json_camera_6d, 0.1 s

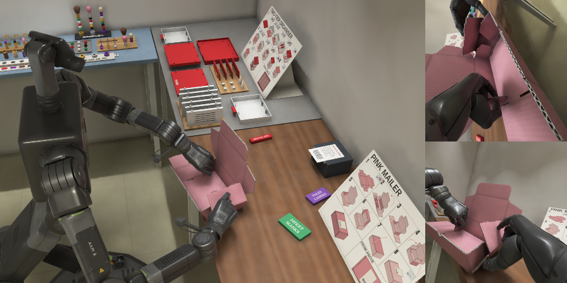R 26 220 1612, 2 1 100, 55 -84 0, 54, tips 15 0 124, 15 94 125, 6 44 74, -10 40 66, -22 39 60. L -21 111 1815, 40 42 82, -64 -51 57, 0, tips 16 -37 107, 19 -50 108, 6 -45 62, -10 -43 56, -22 -42 51. Base. Camera 2088, 1 -76 -65
{"right": {"position": [0.026, 0.220, 1.612], "rotation": [-0.838, -0.545, 0.029, 0.545, -0.838, -0.001], "gripper": 0.054, "thumb": [0.015, 0.000, 0.124], "index": [0.015, 0.094, 0.125], "middle": [0.006, 0.044, 0.074], "ring": [-0.010, 0.040, 0.066], "little": [-0.022, 0.039, 0.060]}, "left": {"position": [-0.021, 0.111, 1.815], "rotation": [-0.652, 0.756, -0.064, -0.643, -0.506, 0.574], "gripper": 0.000, "thumb": [0.016, -0.037, 0.107], "index": [0.019, -0.050, 0.108], "middle": [0.006, -0.045, 0.062], "ring": [-0.010, -0.043, 0.056], "little": [-0.022, -0.042, 0.051]}, "base": [0.000, 0.000, 0.000]}

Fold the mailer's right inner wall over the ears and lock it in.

{"right": {"position": [0.008, 0.217, 1.613], "rotation": [-0.824, -0.565, 0.042, 0.565, -0.825, -0.007], "gripper": 0.054, "thumb": [0.015, 0.000, 0.124], "index": [0.015, 0.094, 0.125], "middle": [0.006, 0.044, 0.074], "ring": [-0.011, 0.040, 0.066], "little": [-0.021, 0.039, 0.060]}, "left": {"position": [-0.021, 0.111, 1.815], "rotation": [-0.652, 0.756, -0.062, -0.643, -0.507, 0.574], "gripper": 0.000, "thumb": [0.020, -0.056, 0.094], "index": [0.023, -0.034, 0.095], "middle": [0.006, -0.045, 0.063], "ring": [-0.010, -0.043, 0.056], "little": [-0.021, -0.042, 0.051]}, "base": [0.000, 0.000, 0.000]}
